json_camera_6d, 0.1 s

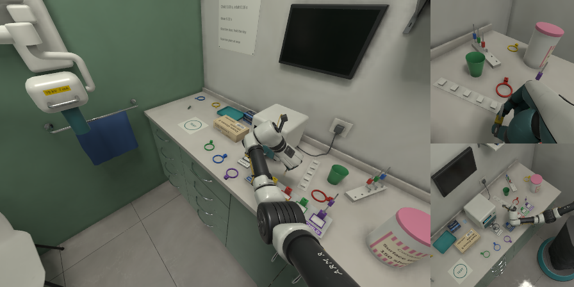R 324 83 744, 23 47 85, 79 42 -44, 1, tips 15 36 125, 16 59 125, 7 45 62, -10 43 56, -22 42 51. Base. Camera 669, 0 -77 -64
{"arm": {"position": [0.324, 0.083, 0.744], "rotation": [0.568, -0.776, 0.274, 0.790, 0.422, -0.443], "gripper": 0.001, "thumb": [0.015, 0.036, 0.125], "index": [0.016, 0.059, 0.125], "middle": [0.007, 0.045, 0.062], "ring": [-0.010, 0.043, 0.056], "little": [-0.022, 0.042, 0.051]}, "base": [0.000, 0.000, 0.000]}

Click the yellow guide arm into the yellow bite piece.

{"arm": {"position": [0.292, 0.090, 0.740], "rotation": [0.658, -0.732, 0.174, 0.682, 0.483, -0.549], "gripper": 0.000, "thumb": [0.017, 0.047, 0.121], "index": [0.018, 0.048, 0.122], "middle": [0.007, 0.045, 0.062], "ring": [-0.011, 0.043, 0.055], "little": [-0.021, 0.041, 0.052]}, "base": [0.000, 0.000, 0.000]}
